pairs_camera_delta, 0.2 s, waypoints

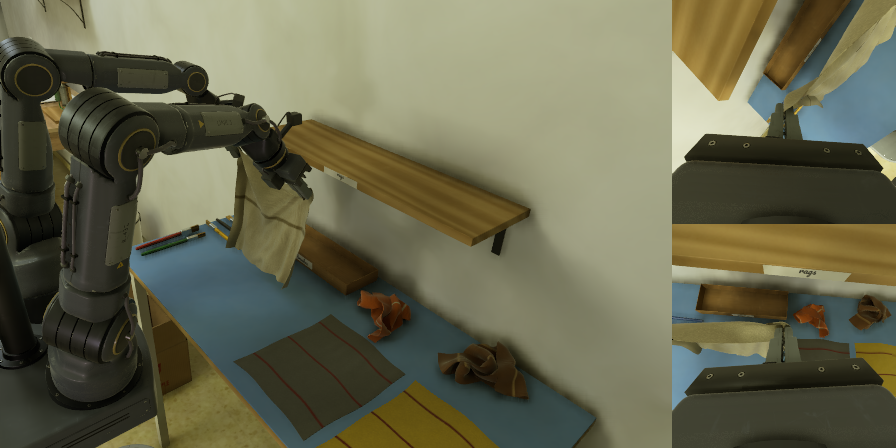R -69 -69 1072, 43 50 75, 75 25 -61, 2. L -253 -184 1254, 33 62 71, -26 78 -56, 2. Base. Camera 784, 6 -88 -48

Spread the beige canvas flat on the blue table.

R: position x=+35 y=-7 z=+32 rotation rx=+0.4 ry=+0.0 rz=-0.8 grip=-2 | L: position x=+34 y=-7 z=+32 rotation rx=+1.6 ry=+1.0 rz=-1.6 grip=-1 | base forward=+1 left=+0 turn_left=+0.0
